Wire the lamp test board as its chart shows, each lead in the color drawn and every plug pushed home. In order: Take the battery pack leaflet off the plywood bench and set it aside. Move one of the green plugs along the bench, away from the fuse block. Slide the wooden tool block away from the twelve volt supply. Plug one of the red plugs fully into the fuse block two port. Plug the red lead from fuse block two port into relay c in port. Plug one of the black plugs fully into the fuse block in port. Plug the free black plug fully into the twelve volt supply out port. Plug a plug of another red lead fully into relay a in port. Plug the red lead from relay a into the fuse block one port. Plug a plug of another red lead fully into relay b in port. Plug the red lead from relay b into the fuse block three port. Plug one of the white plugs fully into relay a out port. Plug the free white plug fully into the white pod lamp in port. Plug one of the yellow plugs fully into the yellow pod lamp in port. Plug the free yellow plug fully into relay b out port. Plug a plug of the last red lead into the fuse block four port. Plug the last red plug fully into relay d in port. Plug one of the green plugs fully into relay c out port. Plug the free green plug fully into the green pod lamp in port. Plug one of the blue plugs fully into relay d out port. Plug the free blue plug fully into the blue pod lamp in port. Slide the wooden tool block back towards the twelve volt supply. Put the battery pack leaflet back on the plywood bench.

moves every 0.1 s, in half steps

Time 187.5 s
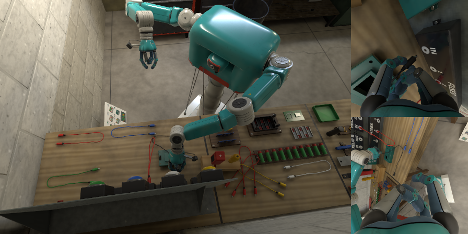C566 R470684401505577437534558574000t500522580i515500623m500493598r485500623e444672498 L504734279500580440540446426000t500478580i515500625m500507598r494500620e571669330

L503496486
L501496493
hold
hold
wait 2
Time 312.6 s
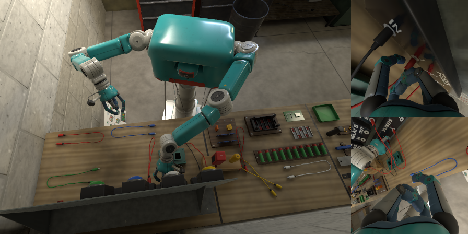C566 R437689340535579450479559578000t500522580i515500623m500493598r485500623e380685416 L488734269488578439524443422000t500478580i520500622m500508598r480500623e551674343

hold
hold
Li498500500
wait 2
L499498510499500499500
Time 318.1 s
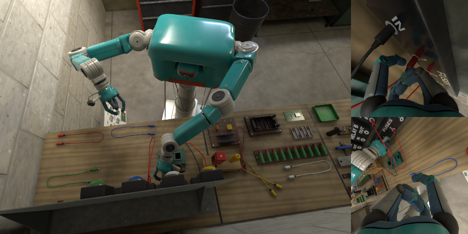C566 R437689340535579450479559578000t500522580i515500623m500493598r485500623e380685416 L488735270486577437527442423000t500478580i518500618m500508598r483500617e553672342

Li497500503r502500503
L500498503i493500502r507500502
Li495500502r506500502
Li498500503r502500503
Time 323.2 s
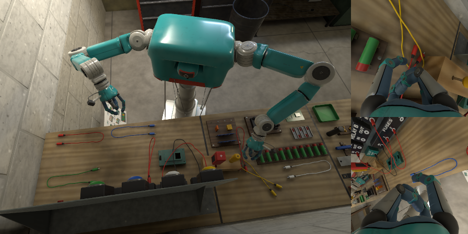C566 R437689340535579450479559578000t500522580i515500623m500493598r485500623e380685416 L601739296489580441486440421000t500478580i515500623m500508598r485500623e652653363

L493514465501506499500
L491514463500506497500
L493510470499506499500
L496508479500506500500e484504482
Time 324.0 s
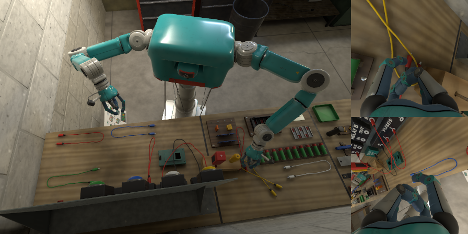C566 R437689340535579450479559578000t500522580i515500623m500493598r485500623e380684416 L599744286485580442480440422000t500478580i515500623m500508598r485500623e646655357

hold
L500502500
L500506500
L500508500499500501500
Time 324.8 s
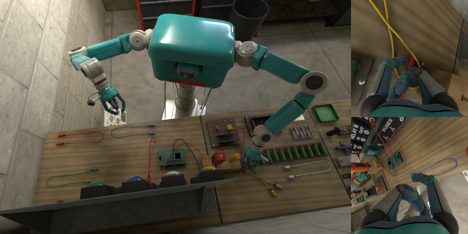C566 R437689340535579450479559578000t500522580i515500623m500493598r485500623e380685416 L599747286485580442480440423000t500478580i515500623m500508598r485500623e646658356

L501510501e494502494
L501496501e500500500
hold
Lr499500501
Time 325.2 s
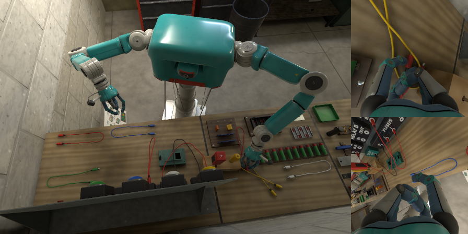C566 R437689340535579450479559578000t500522580i515500623m500493598r485500623e380684416 L599747286485580442481440423000t500478580i515500623m500508598r486500623e646658356

hold
hold
hold
L511498503500498500500
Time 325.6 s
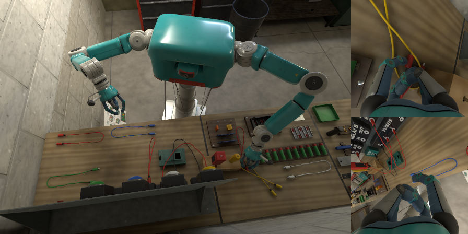C566 R437689340535579450479559578000t500522580i515500623m500493598r485500623e380685416 L599747286485580442480440423000t500478580i515500623m500508598r485500624e646658356

L518496504
L521496504
L517496505r501500499
L509498503
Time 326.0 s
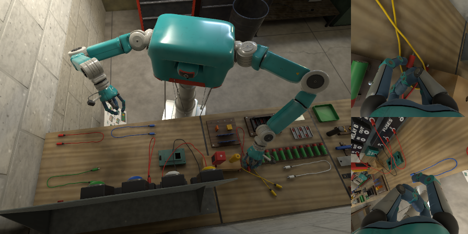C566 R437689340535579450479559578000t500522580i515500623m500493598r485500623e380684416 L603747286486580442481440422000t500478580i515500623m500508598r485500624e648658358

hold
L497498500
hold
hold
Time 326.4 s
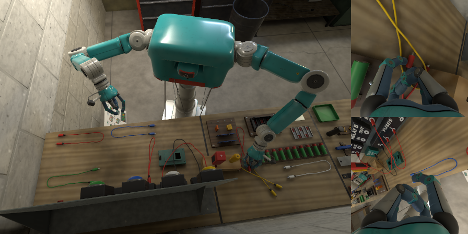C566 R437689340535579450479559578000t500522580i515500623m500492598r485500623e380685416 L603747286486580442481440422000t500478580i515500623m500508598r485500623e648658358

L499496501
hold
hold
hold
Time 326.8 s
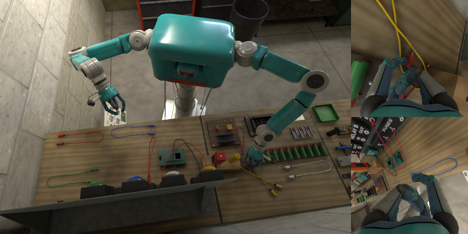C566 R437689340535579450479559578000t500522580i515500623m500493598r485500623e380684416 L602747286486580442481440422000t500478580i515500623m500508598r485500623e648658358

L500496500499492499500
L497496500499484499500
L497498500500478500500
L497496500500476500500
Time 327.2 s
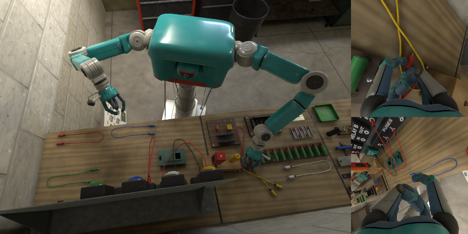C566 R437689340535579450479559578000t500522580i515500623m500492598r485500623e380684416 L602747286492580440489440421000t500478580i515500623m500508597r485500623e648659357

L497496500500476500500
L496496499500478500500
L497498500500480500500e486500486
L499498501500486500500
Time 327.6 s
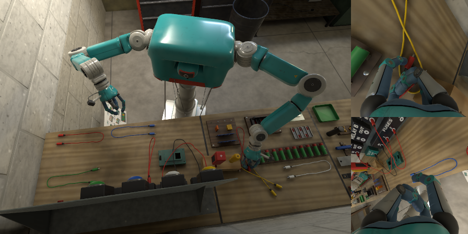C566 R437689340535579450479559578000t500522580i515500623m500493598r485500623e380685416 L602747286502580440502440420000t500478580i515500623m500508598r485500623e645660354

L499496501
L500496500500498500500
hold
hold
hold
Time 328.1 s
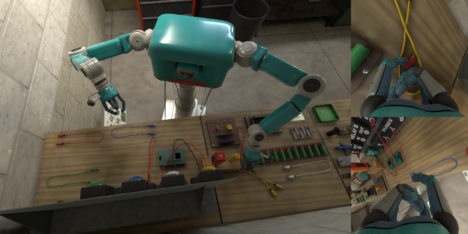C566 R437689340535579450479559578000t500522580i515500623m500493598r485500623e380685416 L602747286504580440504440420000t500478580i515500623m500508598r485500623e645660354

L500500503
L500502503
L499506501
L499506501
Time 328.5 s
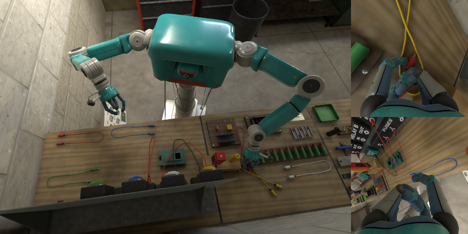C566 R437689340535579450479559578000t500522580i515500623m500493598r485500623e380685416 L601748286504580440504440420000t500478580i515500623m500508598r485500623e644660353

L499506501
L501506501
L501496501
Lr499500501
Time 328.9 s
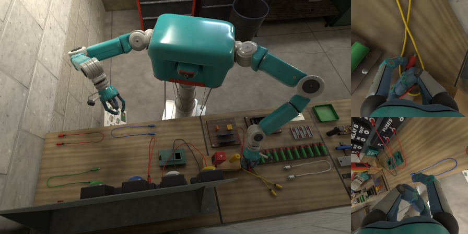C566 R437689340535579450479559578000t500522580i515500623m500493598r485500623e380685416 L601748286504580440504440420000t500478580i515500623m500508598r485500623e644661353

L500498500i501500500
hold
hold
Lr499500500
Li488500497
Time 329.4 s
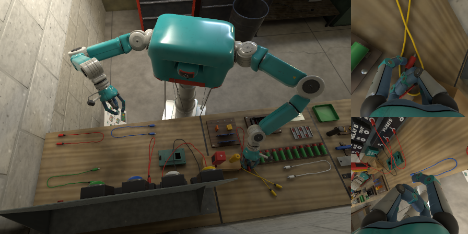C566 R437689340535579450479559578000t500522580i515500623m500492598r485500623e380685416 L601748286504580440504440420000t500478580i515500623m500508598r485500623e644661353

Li485500494r512500497
Li485500494r516500494
Li484500491r515500493
Li482500489
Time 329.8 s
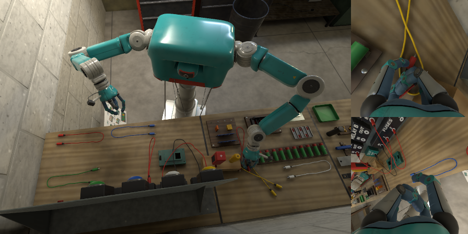C566 R437689340535579450479559578000t500522580i515500623m500493598r485500623e380685416 L601748286503580440504440420000t500478580i509500622m500508598r487500624e644661353

Li482500488
hold
Li484500489
Lr515500493
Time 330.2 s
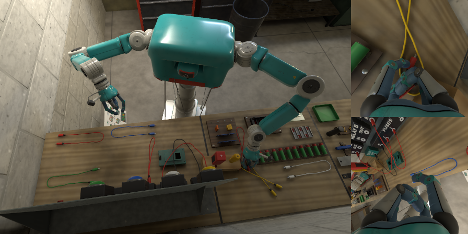C566 R437689340535579450479559578000t500522580i515500623m500492598r485500623e380685416 L601748286504580440504440420000t500478580i507500621m500508597r486500624e644661353

Li485500490
hold
hold
L500488503
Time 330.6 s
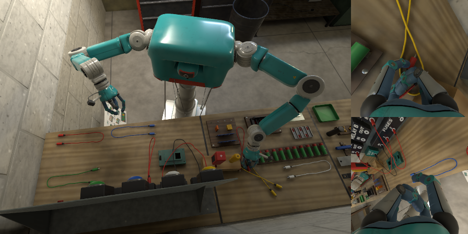C566 R437689340535579450479559578000t500522580i515500623m500493598r485500623e380685416 L601748286504580440504440420000t500478580i507500621m500508598r486500624e644661353

L500478506
L500464508499502501500
L500456508
L500450508497504500500
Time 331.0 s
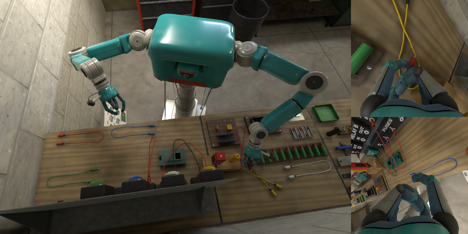C566 R437689340535579450479559578000t500522580i515500623m500493598r485500623e380685416 L601743287503580439504439421000t500478580i507500621m500508598r485500624e647658356

L500448506497504500500
L499444507496504501500e512472522
L499438510494504500500
L500426511494504500500
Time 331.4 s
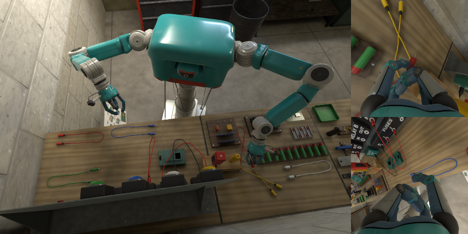C566 R437689340535579450479559578000t500522580i515500623m500492598r485500623e380685416 L601732288501578437502437422000t500478580i507500621m500508598r485500624e650652361

L499416513494504500500
L499410513494506500500
L499406510494506500500
L497404509494506500500e513472538
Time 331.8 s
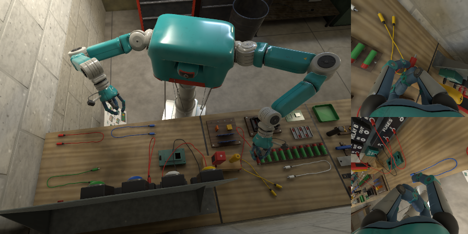C566 R437689340535579450479559578000t500522580i515500623m500493598r485500623e380685416 L601712291498575434499434425000t500478580i507500621m500508598r485500624e654647370

L496402507492506500500e510474535
L494402506490506502500
L497404506492506500500
L496406504492506500500
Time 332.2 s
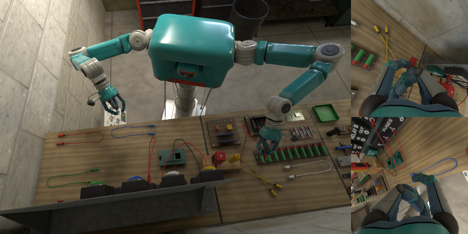C566 R437689340535579450479559578000t500522580i515500623m500492598r485500623e380685416 L600692292494571430495429429000t500478580i507500621m500508597r485500624e656642377

L496406504492506500500
L494406503490506502500
L496406501490506502500
L496408501492504500500
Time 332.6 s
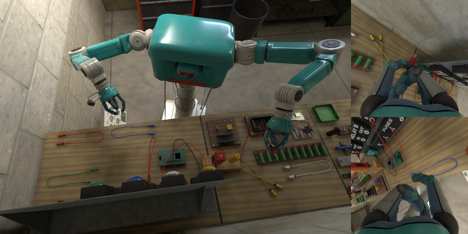C566 R437689340535579450479559578000t500522580i515500623m500493598r485500623e380685416 L599674293491566426493425434000t500478580i507500621m500508598r485500624e657640381

L494406500492504500500
L493408499490506502500e493480504
L496410499490506502500
L494410500492504503500
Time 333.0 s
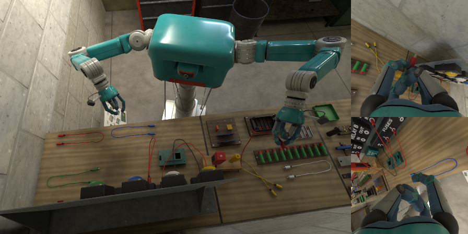C566 R437689340535579450479559578000t500522580i515500623m500493598r485500623e380684416 L597652292487561422491421440000t500478580i507500621m500508598r485500624e656636382

L494412500492504503500
L493412499490504502500
L496412499492504500500
L496412499492506500500
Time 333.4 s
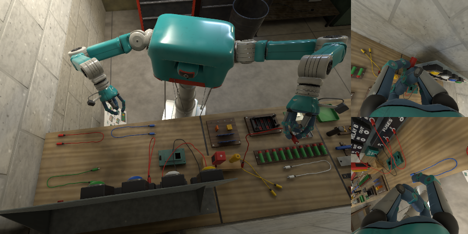C566 R437689340535579450479559578000t500522580i515500623m500492598r485500623e380685416 L596634292484556419490417445000t500478580i507500621m500508598r485500624e653633380

L494416500490506502500e483476497
L494426500492504503500
L496436501493502501500
L497446500494502500500
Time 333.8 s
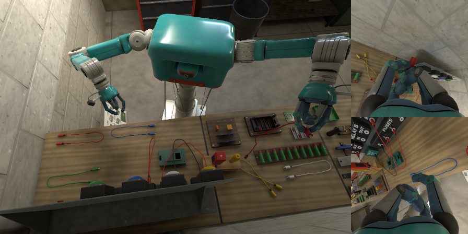C566 R437689340535579450479559578000t500522580i515500623m500493598r485500623e380685416 L595618292480551416489414450000t500478580i507500621m500508598r485500625e650628379

L497452500494502500500
L497456500496502501500
L499458501496502501500
L499464501497502500500
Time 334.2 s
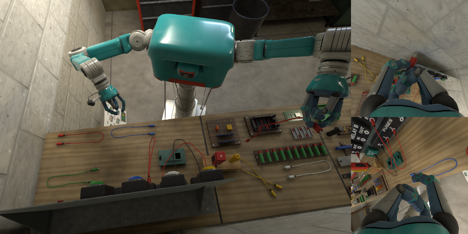C566 R437689340535579450479559578000t500522580i515500623m500493598r485500623e380685416 L594609291479548415489412453000t500478580i507500621m500508598r485500625e647625378

L499472501497502500500
L499482501
L501488501
L501492501
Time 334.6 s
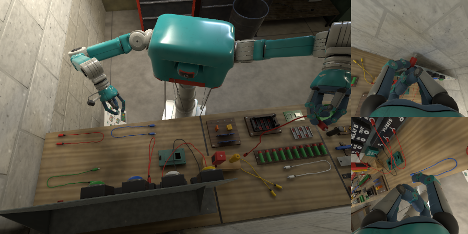C566 R437689340535579450479559578000t500522580i515500623m500493598r485500623e380685416 L594605291478547415488412455000t500478580i507500621m500508598r485500625e646624377

hold
hold
hold
hold
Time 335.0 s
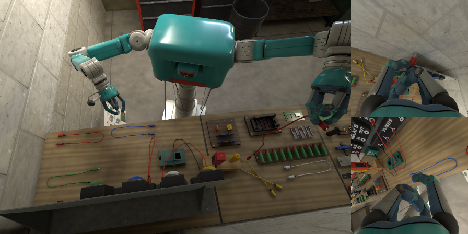C566 R437689340535579450479559578000t500522580i515500623m500493598r485500623e380685416 L594604291478547415488412455000t500478580i507500621m500508598r485500625e646624377

hold
hold
hold
hold
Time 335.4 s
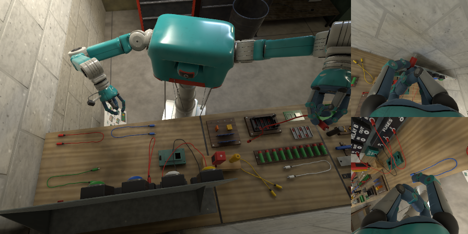C566 R437689340535579450479559578000t500522580i515500623m500492598r485500623e380685416 L594604291478547415488412455000t500478580i507500621m500508598r485500625e646624377

hold
hold
hold
hold
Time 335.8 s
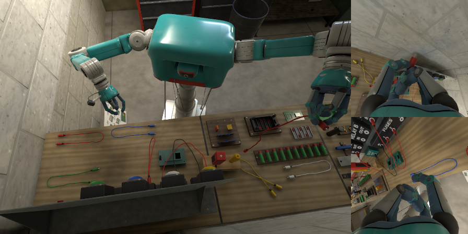C566 R437689340535579450479559578000t500522580i515500623m500493598r485500623e380685416 L594604291478547415489412455000t500478580i507500621m500508598r485500625e646624377

hold
hold
hold
hold
